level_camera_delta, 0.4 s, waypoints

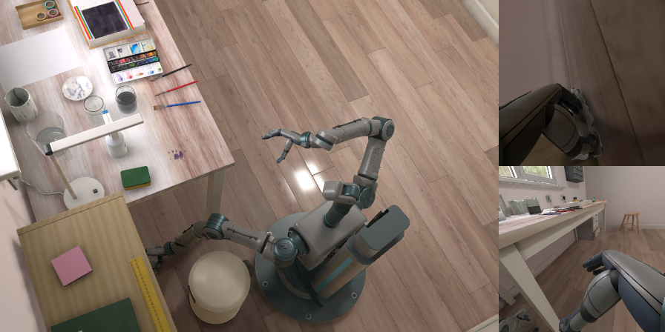R 268 1751 918, -62 71 -35, -52 -3 85, 93, tips 15 -10 122, 21 103 119, 4 105 123, -13 105 119, -28 101 98. L -237 2389 599, -37 61 -70, 90 5 -44, 50, tips 15 -15 122, 21 -80 123, 4 -80 123, -12 -80 120, -27 -82 106. Camera 2404, 9 90 43, 99 -10 0

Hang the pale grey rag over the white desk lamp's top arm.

L500505500500500500494t501492499i500501500m500502500r500504500l500504501
